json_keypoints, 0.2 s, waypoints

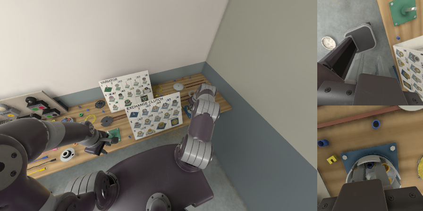R 469 -516 889, 16 0 -99, -1 -100 0, 24. L 241 176 1159, -1 0 -100, 85 -53 -1, 29. Base. Camera 10 -26 1754, 54 -19 -82, -34 -94 0
{"right": {"points": [449.6, -516.0, 1007.8, 469.3, -494.3, 889.3, 468.8, -538.4, 889.4]}, "left": {"points": [241.2, 175.5, 1278.6, 261.4, 163.1, 1158.4, 219.6, 189.0, 1158.8]}, "base": [0.0, 0.0, 0.000]}

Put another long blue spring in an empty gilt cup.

{"right": {"points": [448.9, -516.9, 1011.7, 469.1, -496.2, 893.5, 469.0, -536.5, 893.3]}, "left": {"points": [237.4, 177.0, 1278.6, 257.7, 164.4, 1158.4, 215.8, 190.4, 1158.8]}, "base": [-0.1, 0.2, 0.000]}
